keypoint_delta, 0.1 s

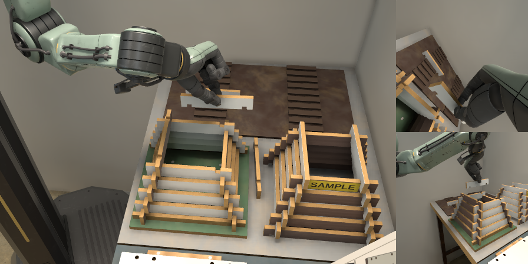R 25 591 665, 51 86 -2, 19 -9 98, 0, tips 20 45 148, 22 68 150, 8 54 76, -14 51 68. Base. Camera 818, -2 73 69, 100 2 0

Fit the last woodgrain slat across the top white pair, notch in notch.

R459499484497502498499501507t501507498i501493498m500500500r500500500 B500500500
